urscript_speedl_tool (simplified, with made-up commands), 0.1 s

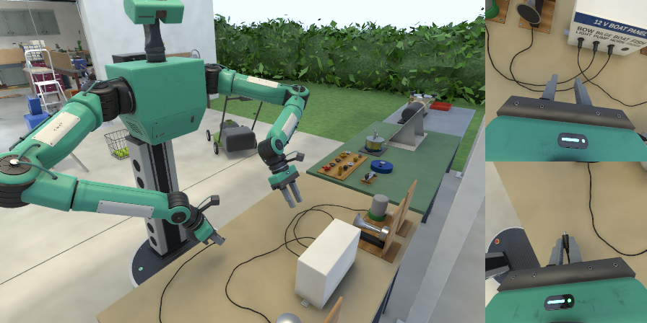R -94 629 680, 48 83 27, 49 0 -87, 12. L 174 564 793, 41 84 -37, -66 -1 -75, 34. Base. Camera 696, -1 45 89, 100 2 0

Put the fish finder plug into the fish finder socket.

right: speedl(in_tool([0.062, 0.066, 0.034, -0.33, 0.05, 0.56]), a=5)
right: rq_move(255)
left: speedl(in_tool([-0.020, -0.040, -0.022, 0.00, 0.00, 0.00]), a=5)
left: rq_move(175)
set_base([0.000, 0.000, 0.00])
